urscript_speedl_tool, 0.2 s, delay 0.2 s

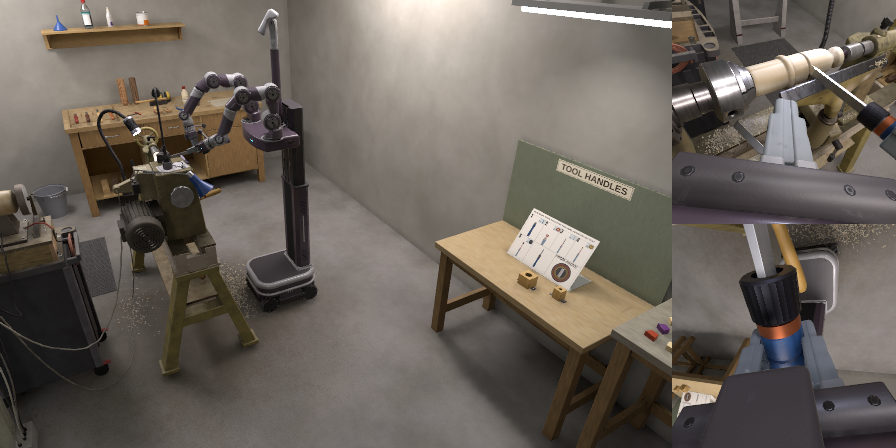R -863 1057 2804, 28 94 -17, -44 28 85, 35. L -856 992 2622, -91 38 14, 15 1 99, 0. Base. Camera 1524, 0 49 87, 100 0 0

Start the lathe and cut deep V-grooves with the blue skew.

speedl(in_tool([0.004, -0.005, 0.002, 0.00, 0.00, 0.00]), a=5) # right
rq_move(255) # right
speedl(in_tool([0.000, 0.000, 0.000, 0.00, 0.00, 0.00]), a=5) # left
rq_move(255) # left
set_base([0.000, 0.000, 0.00])
